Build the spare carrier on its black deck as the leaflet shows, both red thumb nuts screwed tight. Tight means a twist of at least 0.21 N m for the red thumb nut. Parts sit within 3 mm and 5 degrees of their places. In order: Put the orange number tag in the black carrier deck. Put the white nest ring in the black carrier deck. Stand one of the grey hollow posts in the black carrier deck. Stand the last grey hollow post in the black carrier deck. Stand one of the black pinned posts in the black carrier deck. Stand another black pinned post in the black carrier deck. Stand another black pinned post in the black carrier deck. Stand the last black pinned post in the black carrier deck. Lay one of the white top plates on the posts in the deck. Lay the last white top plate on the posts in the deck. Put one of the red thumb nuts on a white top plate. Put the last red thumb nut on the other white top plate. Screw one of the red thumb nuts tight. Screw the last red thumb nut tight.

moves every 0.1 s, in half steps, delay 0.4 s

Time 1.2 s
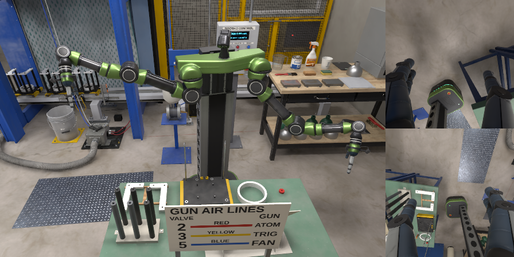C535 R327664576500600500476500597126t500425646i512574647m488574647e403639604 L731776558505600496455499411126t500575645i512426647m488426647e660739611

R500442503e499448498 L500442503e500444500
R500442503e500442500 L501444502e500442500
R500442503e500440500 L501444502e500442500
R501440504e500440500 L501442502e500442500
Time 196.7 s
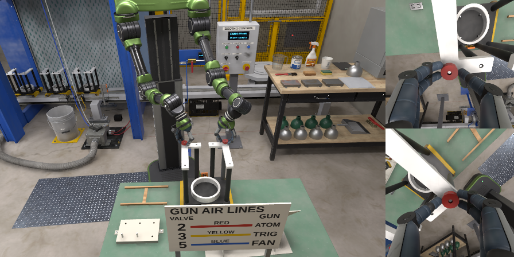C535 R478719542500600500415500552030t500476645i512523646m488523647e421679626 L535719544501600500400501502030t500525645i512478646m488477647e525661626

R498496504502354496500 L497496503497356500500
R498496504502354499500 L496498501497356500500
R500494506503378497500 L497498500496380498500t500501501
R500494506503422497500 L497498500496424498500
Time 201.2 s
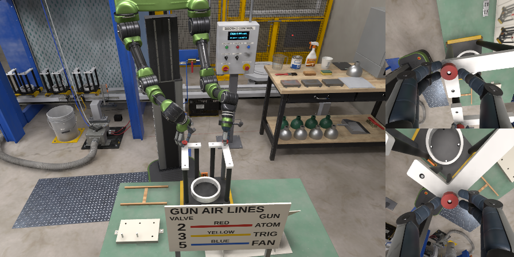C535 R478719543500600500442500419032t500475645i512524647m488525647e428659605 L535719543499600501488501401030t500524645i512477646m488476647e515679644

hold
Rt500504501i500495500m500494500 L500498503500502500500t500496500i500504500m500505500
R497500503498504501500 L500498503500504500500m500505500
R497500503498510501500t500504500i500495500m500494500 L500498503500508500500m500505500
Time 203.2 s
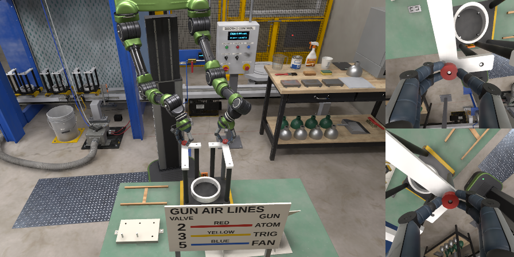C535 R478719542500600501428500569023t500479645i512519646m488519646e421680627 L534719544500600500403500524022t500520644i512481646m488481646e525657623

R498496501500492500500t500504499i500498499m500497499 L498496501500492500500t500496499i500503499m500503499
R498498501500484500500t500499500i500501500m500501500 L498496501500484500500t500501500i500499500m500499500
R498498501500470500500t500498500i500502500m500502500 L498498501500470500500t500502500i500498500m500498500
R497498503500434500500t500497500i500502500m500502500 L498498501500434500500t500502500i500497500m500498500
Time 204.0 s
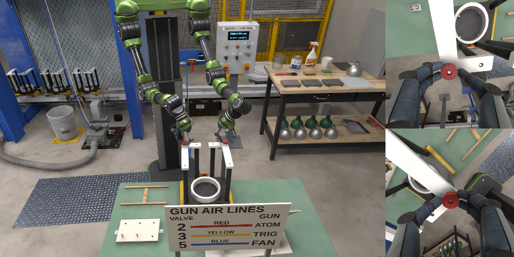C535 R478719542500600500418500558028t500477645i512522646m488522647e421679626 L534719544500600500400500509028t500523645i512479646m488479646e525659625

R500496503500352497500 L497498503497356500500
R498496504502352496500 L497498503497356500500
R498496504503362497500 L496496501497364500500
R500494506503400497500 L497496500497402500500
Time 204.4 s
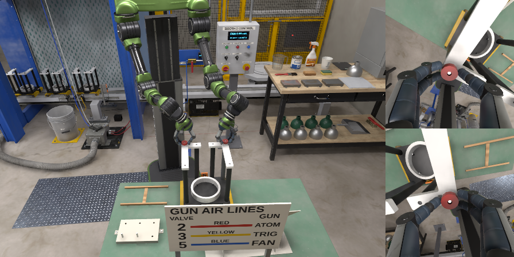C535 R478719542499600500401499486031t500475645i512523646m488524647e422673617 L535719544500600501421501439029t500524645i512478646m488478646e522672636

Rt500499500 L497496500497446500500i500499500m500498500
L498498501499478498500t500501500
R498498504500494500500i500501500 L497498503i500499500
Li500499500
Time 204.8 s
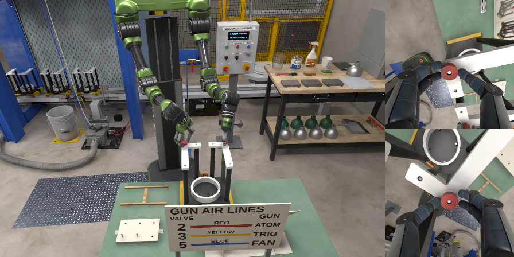C535 R478719542500600500438500421032t500475645i512524646m488524647e428660606 L535719544500600501484501401029t500524645i512478646m488478646e516679643

Li500499500
R497498503 Lt500501500m500499500
R497498503500502500500t500504500i500496500m500495500 L500498503500502500500t500496500i500504500m500505500
R497498503500504500500 L500498503500504500500m500505500
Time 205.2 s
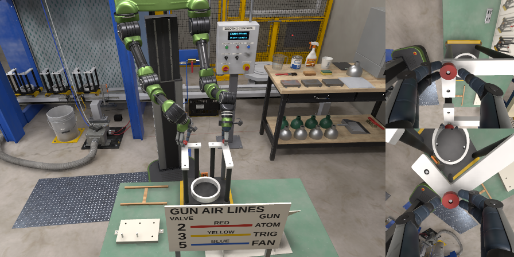C535 R478719543501600500446500416033t500474645i512524646m488524647e429658605 L535719543500600500494500400031t500525645i512477646m488476647e515679644

R497498503500510500500i500496500m500495500 L500498503500510500500i500504500m500505500
R497498503500514500500t500504501i500496500m500497500 L498498501500514500500t500501501i500500501m500501500
R498498501500540500500t500501500i500499500 L497498503500540500500t500495499i500504499m500505499
R498498501500580500500t500505498i500497499m500495498 L497500503500580500500t500489496i500509497m500509497
R498498501500618500500t500509496i500494498m500492497 L497500503500616500500t500490496
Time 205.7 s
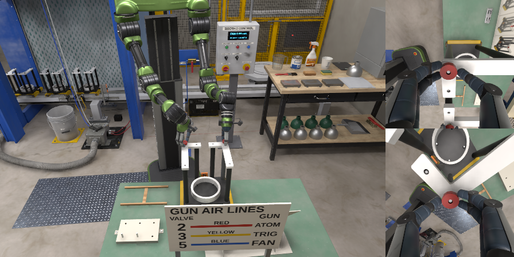C535 R478719543500600500445500416027t500477645i512522646m488521647e428659605 L535719544500600500492500400027t500522645i512478646m488479647e515679644

R498498501500638500500t500511496i500493498m500492497 L497498503498638501500t500489496i500508497m500509497
R498498501499646498500t500512496i500493498m500491497 L497498503498646501500t500488496i500509497m500509497
R498498501499650498500t500514495i500492497m500490497 L498498501500648503500t500487495i500510497m500510496
R498498501499650498500t500515495i500491497m500489497 L498498501500648503500
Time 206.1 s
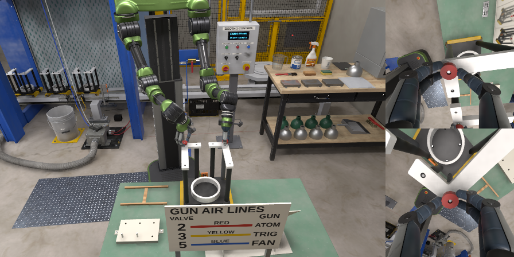C535 R478719542500600500424500435024t500478645i512520646m488519646e425665610 L534719544501600501465501406023t500521645i512480646m488481646e518677642

R497498500499650498500 L498496501500648503500i500509497
R499496498497624497500m500490497 L497496503500624503500m500510497
R499496498496580498500 L497496503501580504500
hold
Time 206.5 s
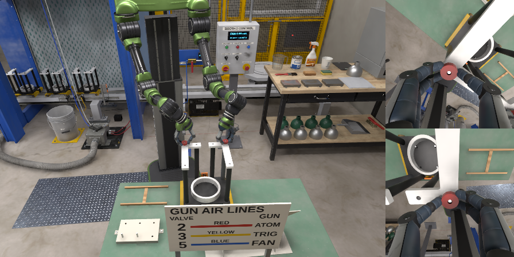C535 R478719542499600501401499512022t500478645i512518646m488518646e421676622 L534719544501600501408502461022t500520644i512481646m488481646e523667631

L497496503
hold
hold
R498496501500496500500t500510497i500493498m500491497 L497496503499496498500t500490497i500507498m500508498
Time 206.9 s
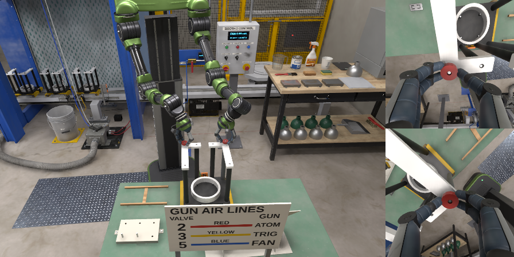C535 R478719542501600501427500569022t500479644i512519646m488519647e421680627 L534719544500600500403500523022t500521644i512481646m488481646e525656623

R498498501500492500500t500503499i500497499m500497499 L497496503499492498500t500497499i500502499m500503499
R498498501500484500500t500499500i500501500m500501500 L496496501499484498500t500501500i500499500m500499500
R497498503500470500500t500498500i500502500m500502500 L497496500500470500500t500502500i500498500m500498500
R497498503500434500500t500497500i500502500m500503500 L497498500500436500500t500502500i500498500m500498500
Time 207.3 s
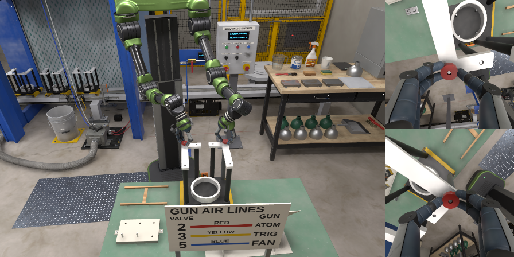C535 R478719542500600500429500571022t500480644i512519646m488519647e421680627 L534719544499600500403499526023t500521644i512481646m488481646e525656622

R497498503500398500500 L498500501500400500500
R498498504499372498500i500501500 L497498503500372500500
R498498504500360497500 L497498503500360500500
R500496503500354497500 L497496503498356501500
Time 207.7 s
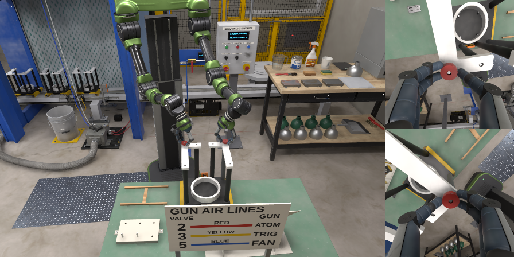C535 R478719542500600500422500562027t500477645i512522646m488521647e421679626 L534719544500600500401500515027t500523644i512479646m488478646e525660625

R500496503500352497500 L497498503498356501500
R500496503500352497500 L497498503497356500500t500499500
R498496504503362497500 L498498501497364500500t500501500i500499500m500499500
R500496506503400497500 L497496500497402500500i500498500
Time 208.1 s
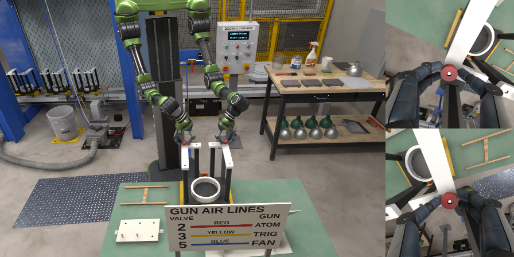C535 R478719542499600500400499497030t500475645i512522646m488523647e422673617 L535719544501600501415501447029t500524644i512478646m488477646e521672636

L497496500496446498500m500498500
R500496506502478499500i500501500m500502500 Lt500501501
Ri500502500 L497498503499494498500
Rt500499501
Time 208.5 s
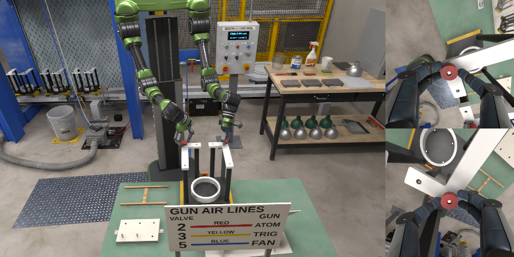C535 R478719542500600499434499425030t500475645i512522646m488523647e428660606 L535719544500600501478501402029t500524644i512478646m488477646e516678643

R497498503
hold
R497498503500502500500t500505500i500496500m500494500 L500498503500502500500t500495500i500504500m500504500
R497498503500506500500 L498498504500504500500
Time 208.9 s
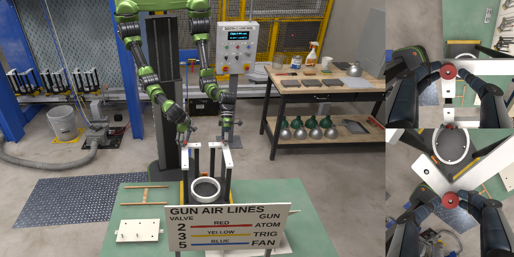C535 R478719543501600500446501416031t500475645i512524646m488525647e429658605 L534719543500600500493500400032t500525645i512476646m488476646e515679644

R497500503500510500500t500505500i500496500m500494500 L498498504500508500500t500495500m500504500
R497500503500514500500t500501499i500501500m500499499 L498498504500514500500t500499500i500501500m500501500
R498500501498540501500t500507498i500496499m500495498 L498498504500540500500t500493497i500505498m500505498
R498500501498580501500t500513495i500492497m500491496 L498500504502580499500t500487495i500509497m500509497
R498498501498618501500t500516494i500489496m500488496 L497500503500616500500t500485494i500510497m500510497
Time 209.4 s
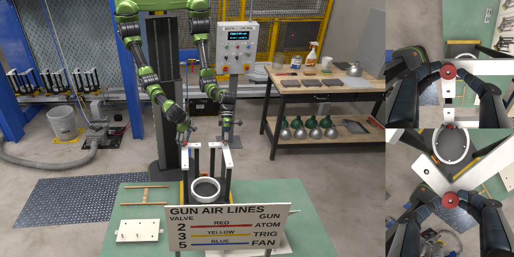C535 R478719543500600500445501417026t500478646i512521646m488521647e428659605 L535719544500600500492500400027t500522646i512478646m488478647e515679644

R497498500499638498500i500491497 L497498503500638500500t500484494i500510497m500511497
R497496500500648497500 L497498503500646503500
R497496500500650497500 L498498504500648503500
R497498500499650498500 L498498504500648503500
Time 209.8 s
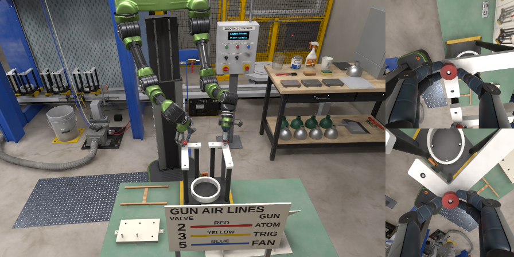C535 R478719543499600500424499435023t500479645i512519646m488519646e425665610 L534719544501600501465501406023t500520645i512480645m488480646e518677642

R497498500497650500500 L498498504500650503500t500485495
R497496500496626498500 L498496504500624503500
R497496500496580498500 L498496504501580504500
hold
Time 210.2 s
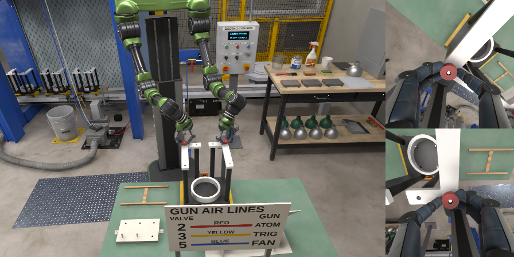C535 R478719542499600501401499511022t500479645i512519645m488519646e421676621 L534719544501600501408501461023t500520645i512481645m488480646e523667632

hold
hold
hold
R498496501500498500500t500511496i500493498m500492497 L498496501499498498500t500488496i500507499m500508498
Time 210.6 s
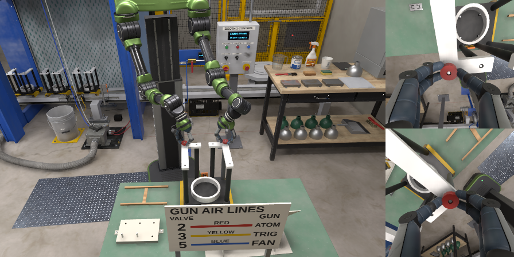C535 R478719542500600501427500568022t500480645i512519646m488519646e421680627 L534719544500600500403500523023t500520645i512481645m488480646e525657623

R498496501500494500500t500504499i500498499m500497499 L498498501499494498500t500496499i500502500m500503500
R498496501500484500500t500499500i500501500m500501500 L498498501499484498500t500501500i500499500m500499500
R498498501500470500500t500498500i500502500m500502500 L498498501500470500500t500502500i500498500m500498500
R497498503500434500500t500497500i500502500m500503500 L498498501500434500500t500502500i500497500m500497500
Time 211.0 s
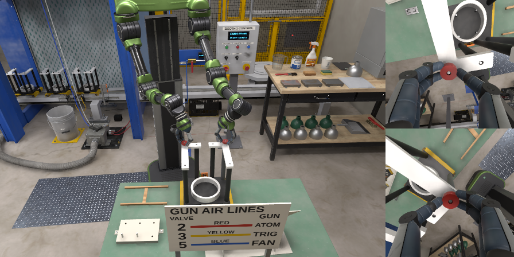C535 R478719542500600500429500570022t500480645i512519646m488519646e421680628 L534719544499600500403499525023t500520645i512481646m488480646e525656622

R497498503500398500500m500502500 L498498501500398500500
R498498504499372498500 L497498503500372500500i500500499m500499500
R498498504500360497500 L497498503500360500500
R500496503500354497500 L495498504498358501500
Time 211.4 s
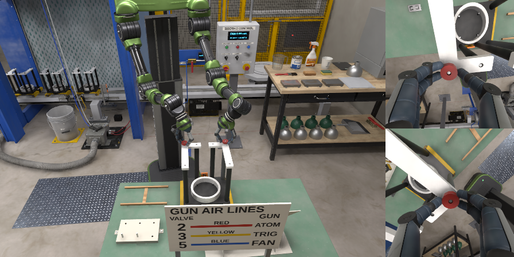C535 R478719542500600500418499558027t500477645i512522646m488522646e421679626 L534719544500600500400500509028t500523645i512479646m488478646e525659625

R500496503500352497500 L497498503497356500500
R500496503502352499500 L497498503497356500500t500501500i500498501
R500496506503362497500 L498496501497364500500m500499500
R500496506503400497500 L497496500496402501500t500501500
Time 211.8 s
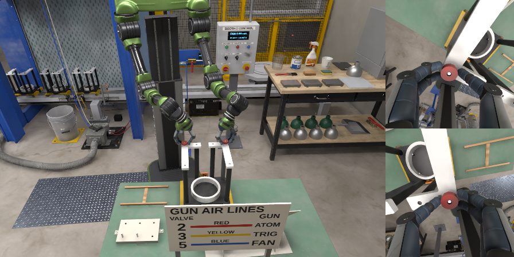C535 R478719542499600500401499486030t500475645i512522646m488523646e422673617 L535719544501600501421501439029t500524645i512479645m488477646e521672636

R500496506503444497500 L497496500497446500500t500501500
Ri500501500m500501500 Lt500501500i500499501
R498496504t500499500i500502500m500502500
Li500499500
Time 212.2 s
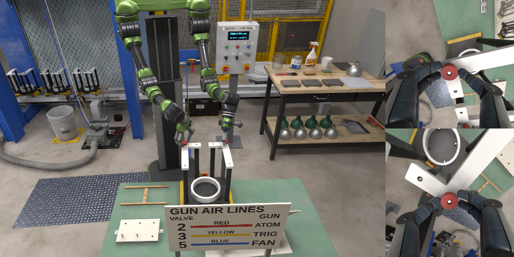C535 R478719542500600500438500421030t500475645i512522646m488523646e428660606 L535719544500600501484501401031t500524645i512477646m488476646e516679643

hold
R497498503500502500500t500504500i500496500m500496500 Lt500495500i500505500m500505500
R497498503500506500500 L500498503500504500500
R497498503500510500500m500496500 L498498504500508500500t500495500m500505500
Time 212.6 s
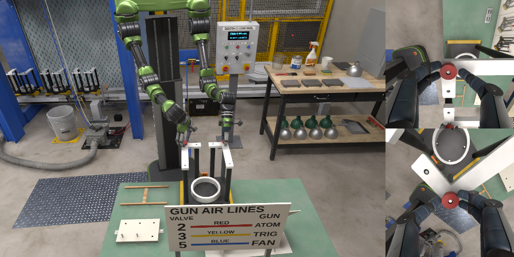C535 R478719543501600500447501415032t500475645i512524646m488524646e429658605 L535719543500600500493500400032t500525645i512476647m488476646e515679644

R497498503500514500500t500499500i500500501m500499500 L497498503500514500500t500498499i500502499m500502499
R498498501498540501500t500505498i500497499m500496499 L497498503500540500500t500492497i500506498m500506498
R498500501498580501500t500511496i500492497m500492497 L497498503500580500500t500486494i500511496m500510496
R498500501498618501500t500516494i500489496m500489496 L497498503500616500500t500485494i500512496m500511496
R498498501499638498500i500491497 L497498503498638501500t500485494i500512496m500511496
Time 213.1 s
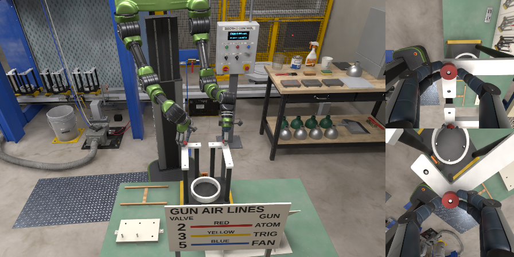C535 R478719543500600500444501417027t500477645i512521646m488521647e428659605 L535719544500600500491500400026t500522646i512479647m488479647e515679644

R498496501500648497500m500490497 L498496504498646501500t500485495m500511497
R498496501500650497500 L500496503498648501500
R497498500499650498500 L500496503500648503500
R497498500497650500500 L500496503500648503500
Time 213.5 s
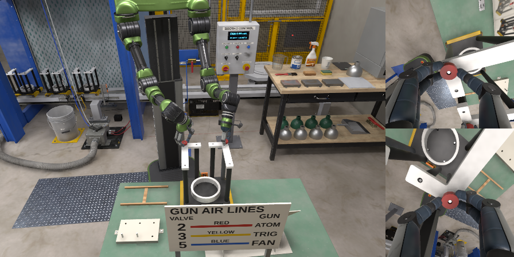C535 R478719542499600500413499451023t500479644i512519645m488519645e424669613 L534719544501600501448502414023t500520644i512480646m488480646e519675640

R498496501496624498500 L498496504501624504500
R498496501496580498500 L497496503500580503500
L497496503
R498496501
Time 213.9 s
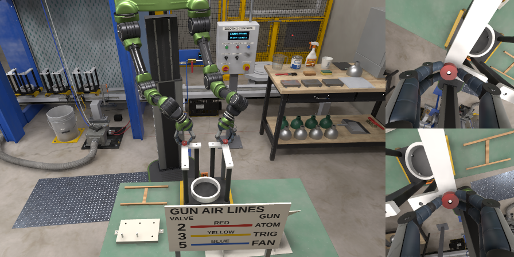C535 R478719542499600502405499532022t500479644i512518645m488519646e421678624 L534719544502600500402502481023t500521645i512480646m488481646e524664628

hold
hold
R498496501500496500500t500510497i500493498m500492498 L498496501500498500500t500489496i500508498m500508498
R498496501500492500500t500503499i500498499m500497499 L498496501500492500500t500496499i500503499m500503499
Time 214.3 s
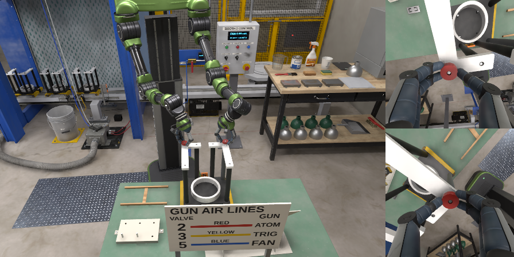C535 R478719542500600500429500570022t500479644i512519645m488519646e421680628 L534719544500600500403500525023t500521645i512480646m488481646e525657623

R498498501500484500500t500499500i500501500m500501500 L498496501500484500500t500501500i500499500m500499500
R498498501499470498500t500498500i500502500m500502500 L498498501500470500500t500502500i500498500m500498500
R497498503500436500500 L498498501500434500500t500502500i500498500m500498500
R497498503500398500500 L498498501502398499500
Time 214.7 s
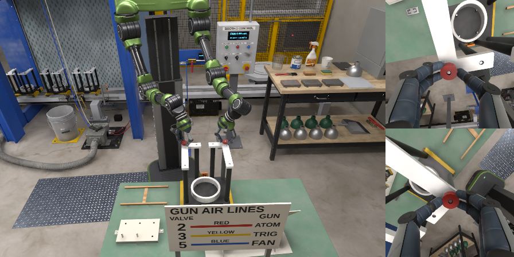C535 R478719542500600500429500570023t500479644i512519646m488519646e421680627 L534719544500600500403500525024t500521645i512480646m488480646e525657623

R498498504500370500500 L497498503500372500500t500501500
R498498504500358497500 L497498503500360500500
R500496503500354497500 L497498503497358500500
R498496504500354497500 L497496503497356500500i500499500m500499500
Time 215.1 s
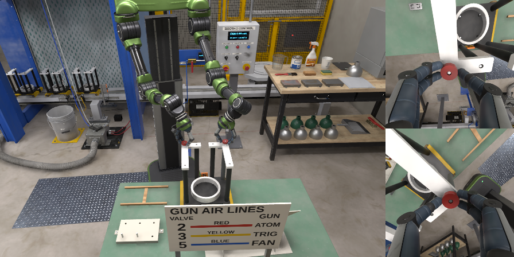C535 R478719542499600500415499552028t500477644i512522646m488522646e421678625 L534719544500600500400500502029t500524645i512478646m488478646e525663627

R498496504500354497500 L497496503497356500500t500501500m500498500
R498496504503362497500 L496496501497364500500i500499500
R500496506503400497500t500501499 L496496498497402500500i500499500
R500494506503444497500 L496498498497446500500i500499500
